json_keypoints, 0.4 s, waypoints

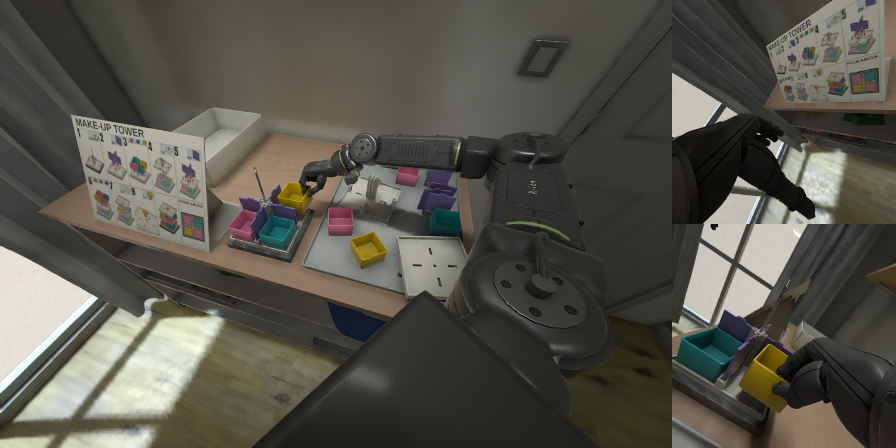R 538 -279 111, 14 34 -93, 78 54 31, 0, tips 13 34 103, 20 44 105, 5 42 105, -8 36 47, -18 35 43. L 503 264 248, 0 0 -100, -100 0 0, 81, tips 13 10 103, 18 -89 104, 3 -90 105, -11 -90 102, -24 -88 86. Base. Head -38 49. Camera 115 -48 527, 52 -40 -76, -61 -79 0
{"right": {"points": [521.0, -320.0, 222.8, 529.8, -284.7, 108.0, 545.5, -273.9, 114.2], "thumb": [13.3, 34.4, 103.0], "index": [19.6, 43.9, 105.1], "middle": [5.1, 42.4, 105.2], "ring": [-8.2, 35.6, 47.0], "little": [-18.3, 34.9, 43.0]}, "left": {"points": [503.7, 263.6, 367.8, 453.2, 263.6, 247.9, 553.8, 263.7, 247.7], "thumb": [12.7, 10.3, 103.3], "index": [17.8, -89.0, 104.3], "middle": [3.3, -89.5, 105.3], "ring": [-10.6, -90.1, 102.1], "little": [-23.7, -87.9, 85.7]}, "base": [0.0, 0.0, 0.000], "head": [-0.662, 0.854]}

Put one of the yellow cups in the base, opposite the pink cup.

{"right": {"points": [522.7, -307.7, 211.4, 532.3, -268.6, 97.9, 547.1, -257.1, 104.9], "thumb": [18.6, 71.4, 76.0], "index": [13.7, 20.8, 91.0], "middle": [3.2, 20.7, 89.7], "ring": [-8.4, 35.0, 47.4], "little": [-18.0, 34.9, 43.0]}, "left": {"points": [503.8, 263.6, 367.7, 453.3, 263.6, 247.8, 553.9, 263.6, 247.7]}, "base": [0.0, 0.1, 0.000], "head": [-0.660, 0.853]}
